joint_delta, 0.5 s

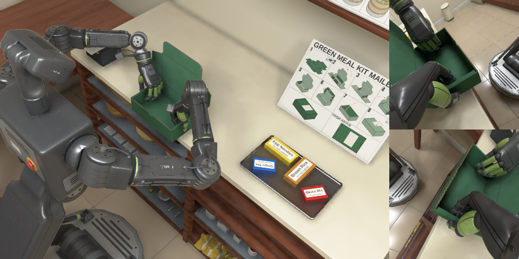R joints 64 35 -61 95 81 -89 -33, 466 -131 887, -2 -30 -95, 6 95 -30, 6, tips 16 35 124, 21 55 124, 4 57 124, -12 57 121, -28 58 109. L joints 79 32 -83 78 112 -74 -49, 480 87 889, -17 9 -98, 8 99 8, 10, tips 16 -34 123, 21 -57 124, 4 -60 124, -12 -60 121, -27 -62 109. Torso joints 388. Base. Camera -288 -831 2084, 50 42 -76, 68 -73 5

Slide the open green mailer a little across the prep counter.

R499495494502494500507494t501517494i499497499m500500500r500499499l500500500 L462562546566513566446490t501486496i500504499m500503500r500504500l500504500 B500500500
